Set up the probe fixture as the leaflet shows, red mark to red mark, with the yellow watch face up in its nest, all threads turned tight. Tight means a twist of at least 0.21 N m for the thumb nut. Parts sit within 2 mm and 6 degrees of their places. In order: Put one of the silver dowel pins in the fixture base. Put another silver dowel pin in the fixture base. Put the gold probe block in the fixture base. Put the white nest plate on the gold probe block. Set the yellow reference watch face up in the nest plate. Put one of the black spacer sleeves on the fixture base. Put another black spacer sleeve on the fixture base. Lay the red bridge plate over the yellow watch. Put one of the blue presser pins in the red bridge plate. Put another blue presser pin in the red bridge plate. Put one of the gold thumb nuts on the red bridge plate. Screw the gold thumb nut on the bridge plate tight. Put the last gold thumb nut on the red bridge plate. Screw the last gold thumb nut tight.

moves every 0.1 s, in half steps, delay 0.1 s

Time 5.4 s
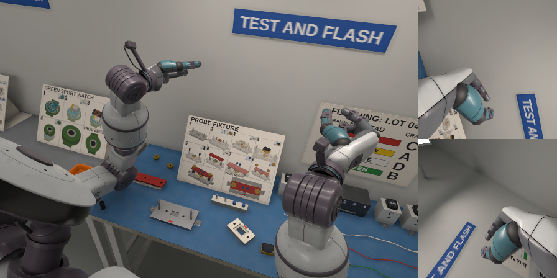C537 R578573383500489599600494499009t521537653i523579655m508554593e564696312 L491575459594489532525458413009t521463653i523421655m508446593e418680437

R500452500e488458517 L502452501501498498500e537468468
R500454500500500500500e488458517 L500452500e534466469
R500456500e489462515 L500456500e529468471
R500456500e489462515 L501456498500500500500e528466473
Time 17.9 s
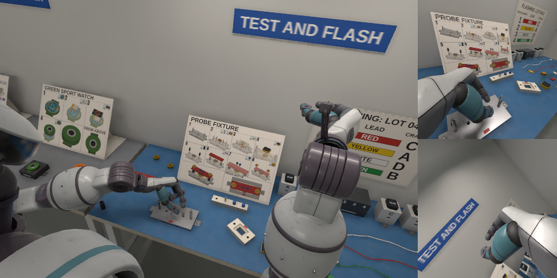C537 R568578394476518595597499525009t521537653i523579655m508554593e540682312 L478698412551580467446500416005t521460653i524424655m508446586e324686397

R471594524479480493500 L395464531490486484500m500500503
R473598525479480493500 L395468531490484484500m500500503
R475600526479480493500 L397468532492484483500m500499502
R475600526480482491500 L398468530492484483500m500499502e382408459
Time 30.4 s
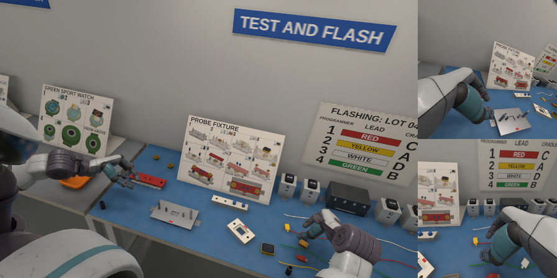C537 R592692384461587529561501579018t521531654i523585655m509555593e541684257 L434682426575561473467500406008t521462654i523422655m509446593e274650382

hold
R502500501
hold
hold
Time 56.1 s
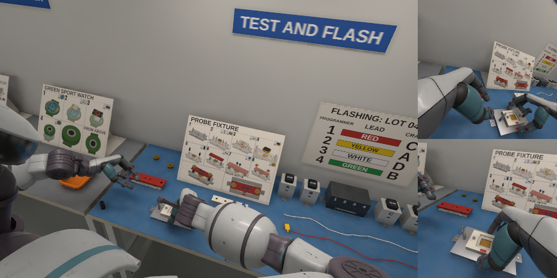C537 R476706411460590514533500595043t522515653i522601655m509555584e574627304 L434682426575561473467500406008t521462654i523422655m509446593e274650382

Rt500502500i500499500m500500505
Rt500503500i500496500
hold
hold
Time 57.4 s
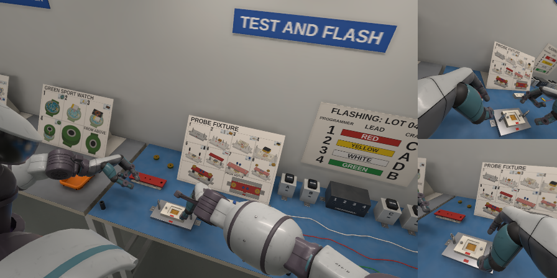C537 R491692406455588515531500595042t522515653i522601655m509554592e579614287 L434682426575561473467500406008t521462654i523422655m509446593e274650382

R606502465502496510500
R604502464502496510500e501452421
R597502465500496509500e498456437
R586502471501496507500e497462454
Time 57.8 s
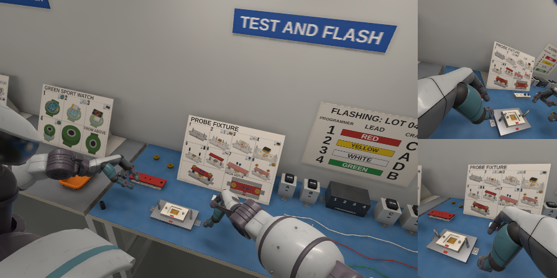C537 R512692398449584515528500596042t521515653i522601655m509554592e580606268 L434682426575561473467500406008t521462654i523422655m509446593e274650382

R575504475501496507500e496478461
R574502479502498505500e494498455
R573502476499498506500e491520452
R574502472499496506500
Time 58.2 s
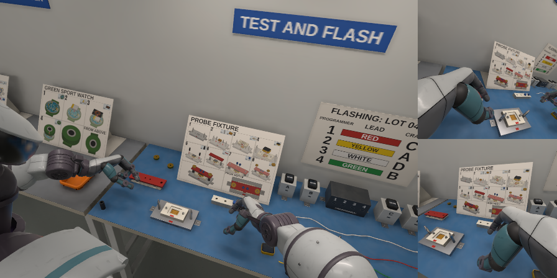C537 R529692393444582515526500596042t521515653i522601655m509554592e579601258 L434682426575561473467500406008t521462654i523422655m509446593e274650382

R585502468501496507500
R596500467503496508500
R602502465502496510500
R602502465502496510500
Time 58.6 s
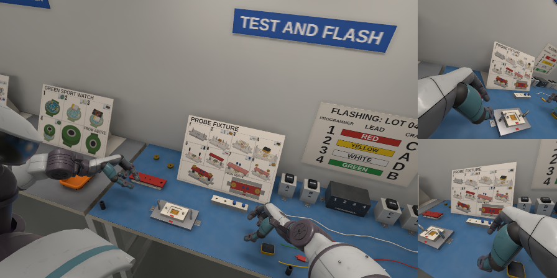C537 R546692386440579514524501597042t521515653i522601655m509554592e577605248 L434682426575561473467500406008t521462654i523422655m509446593e274650382

R601508467502496510500
R598514468502496510500
R578522474503496508500e502508510
R552526482502498505500
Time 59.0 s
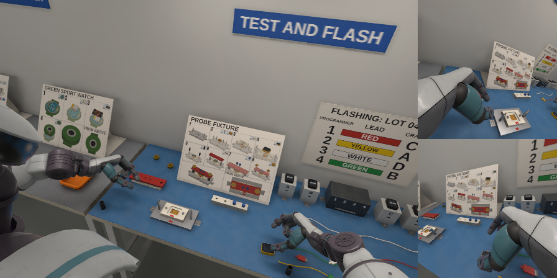C537 R565693380435575514522501598042t521515653i522601655m509554592e576608245 L434682426575561473467500406008t521462654i523422655m509446593e274650382

R526520492
R510510498
hold
hold
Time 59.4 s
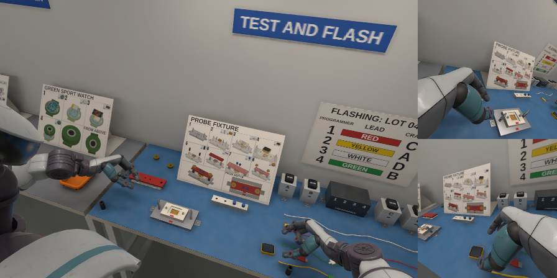C537 R575697376432572514521500598042t521515653i522601655m509554592e576609247 L434682426575561473467500406008t521462654i523422655m509446593e274650382

hold
hold
Rt500503500i500497500
Rt500505500i500495500
hold
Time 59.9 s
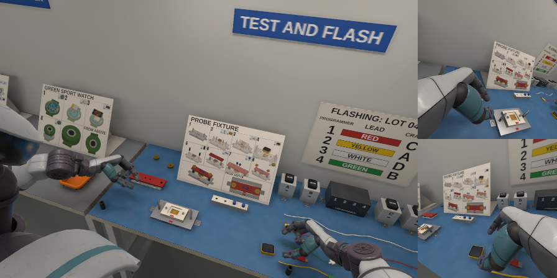C537 R575697376432572514521500598041t522516653i522599655m509554592e576609247 L434682426575561473467500406008t521462654i523422655m509446593e274650382

Rt500504500i500495500
Rt500504500
Rt499500500i500499500
Rt500504500i500495500m500500499
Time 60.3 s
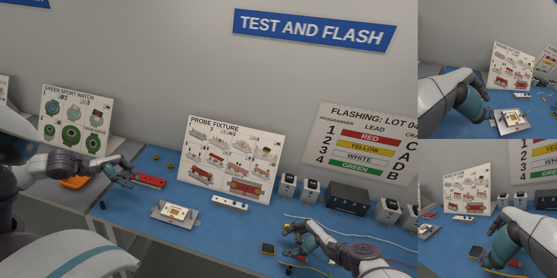C537 R575697376432572514521500598033t521521653i522594655m509554592e576609247 L434682426575561473467500406008t521462654i523422655m509446593e274650382

Rt500501500i500499500m499500501
R494508499t500503500i500496500m499500500
R476522500498502499500t500501500i500502500m500500501
R459538503
R453546507
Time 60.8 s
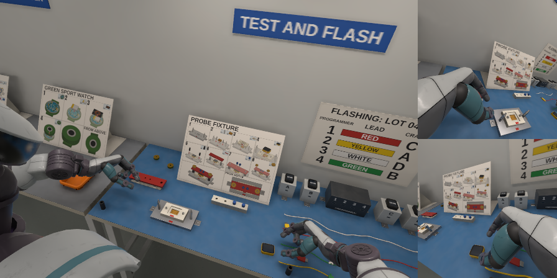C537 R573699376433573514521501598029t521523653i522591655m508554592e576610247 L434682426575561473467500406008t521462654i523422655m509446593e274650382

R455544508500502500500
R464536506
R479524503
R490512502
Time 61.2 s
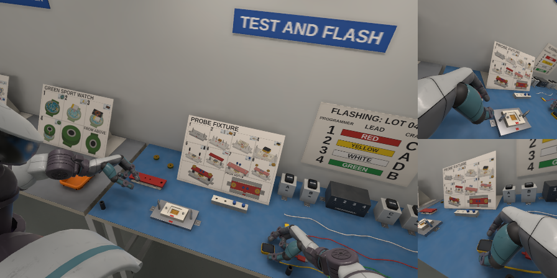C537 R564708378433573514522501598030t521523653i522594655m509554593e576612249 L434682426575561473467500406008t521462654i523422655m509446593e274650382

R497502501
hold
Rt500499500
Rt500503500i500497500
Rt500505500i500495500
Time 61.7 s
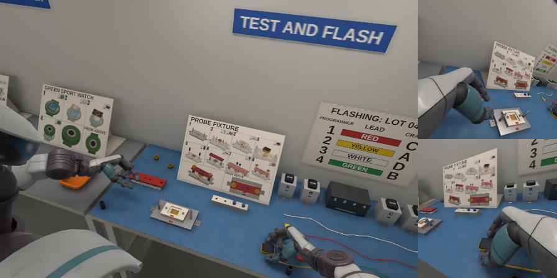C537 R562709378433573514522501598030t521523653i522594655m509554593e576613249 L434682426575561473467500406008t521462654i523422655m509446593e274650382

hold
Rt500504500i501495500
Rt500504500i501495500
Rt499504500i500495500
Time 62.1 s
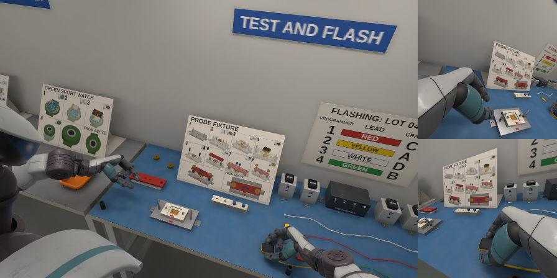C537 R562709378433573514522501598023t522528653i522588655m509554593e576613249 L434682426575561473467500406008t521462654i523422655m509446593e274650382

Rt499504500i500495500
Rt499505500i500499500
Rt500503499i501497499
Rt500506498i501494498m500500497
Rt500508498i501490498m500499496
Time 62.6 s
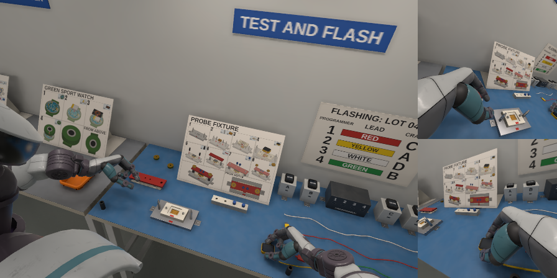C537 R562709378433573514522501598019t522531654i523585655m509554593e576613249 L434682426575561473467500406008t521462654i523422655m509446593e274650382

Rt500506499i500494499
R500492500t500503500i500497500m500500496
R498470499m500500496
R490446502m500500496
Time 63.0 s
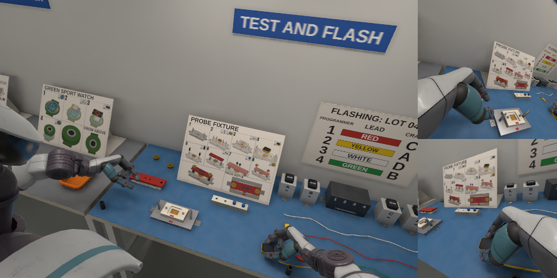C537 R562709378433573514522501598018t522531653i523584655m509553589e576613249 L434682426575561473467500406008t521462654i523422655m509446593e274650382

R471428511m500501497
R450422519500502500500t501506499i501494499
R436416525t501507499m500501498
R428416527500502500500t501508499i501493499m500501498
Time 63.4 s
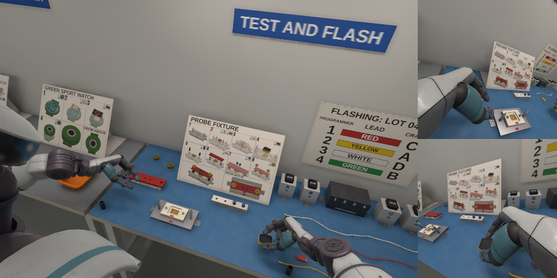C537 R557696380433573515523501597018t522530653i523584655m509554584e576609245 L434682426575561473467500406008t521462654i523422655m509446593e274650382

R420422530502502501500t501509498i501492498m500501497e501478498
R413434533502504501500i501491498m500501497e504480511
R404454537t500510498i501490498m500500497
R396474540500504500500m500500498
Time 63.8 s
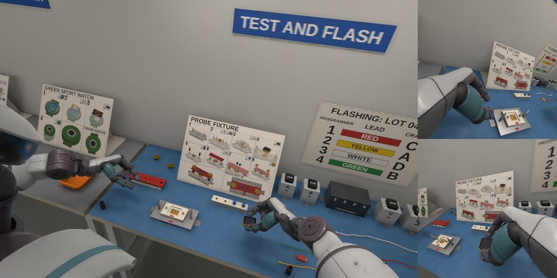C537 R541680386434573517525500597018t522531653i523584655m509556581e576604244 L434682426575561473467500406008t521462654i523422655m509446593e274650382

R395488542t501510498
R397496538
R402500536500504500500
R407502535t501509498i501491498
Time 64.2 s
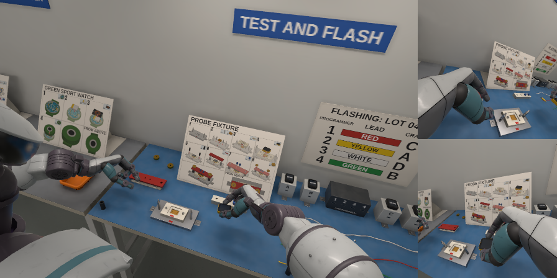C537 R519676395434573518526500596018t521531653i523584655m509556579e579603255 L434682426575561473467500406008t521462654i523422655m509446593e274650382

R406512536502504501500t501510498i501490498
R401526538500504500500t501508498i501492498
R404544537500504500500t501509498i501491498
R411560536500504500500i501490498
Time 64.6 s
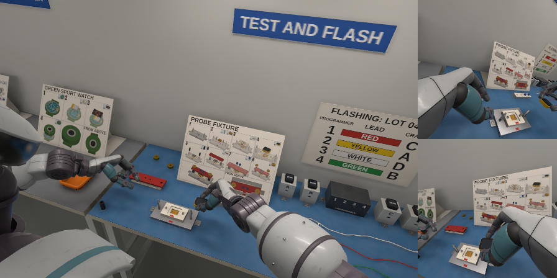C537 R501678402434573519528500596018t521531653i523584655m509556579e580609270 L434682426575561473467500406008t521462654i523422655m509446593e274650382

R417572532502504501500e481592570
R422574530502504501500e476592566
R443568523500504500500e476586542
R468558512
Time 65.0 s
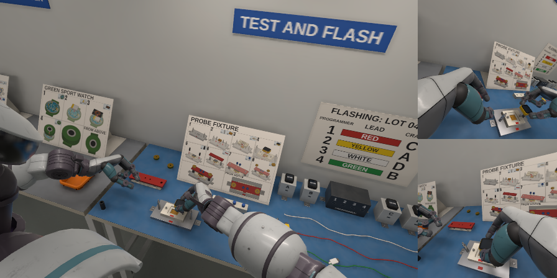C537 R481692410435573520530501595018t521531653i523583655m509556579e577626285 L434682426575561473467500406008t521462654i523422655m509446593e274650382

R489534504
Rt502509498i501492498m500500499
R501504498t502506499i501495499
R500502500t501505499i500496499m500500502
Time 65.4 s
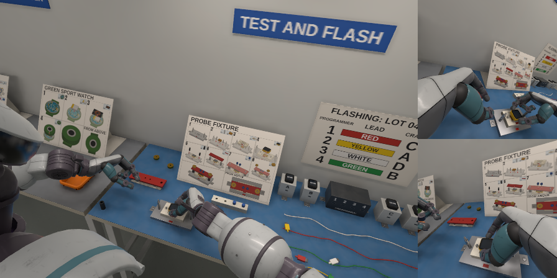C537 R476700412435573521531501595018t522531653i523583655m509556579e575635288 L434682426575561473467500406008t521462654i523422655m509446593e274650382

Rm500499503
Rm500499504
Rt500504499
R500500500500502500500
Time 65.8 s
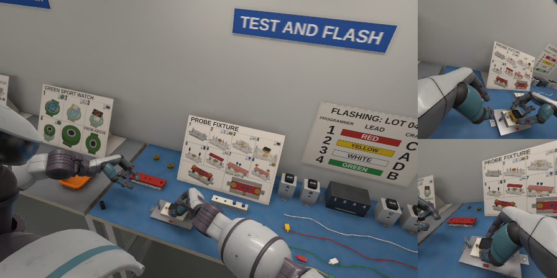C537 R476700412435573521531501595018t522531653i523584655m509555581e575636288 L434682426575561473467500406008t521462654i523422655m509446593e274650382

hold
hold
R500504500498502505500
R501508498498504510500
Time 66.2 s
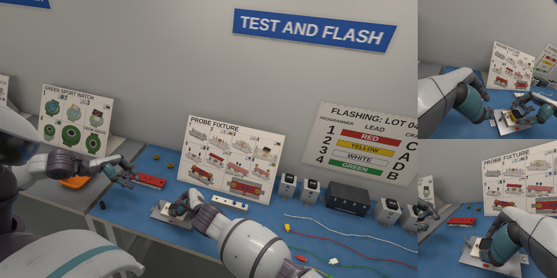C537 R476700412435573521532501595018t522531653i523584655m509555582e574636288 L434682426575561473467500406008t521462654i523422655m509446593e274650382

R503508499498504508500
R500506500
R500506500
R498508499
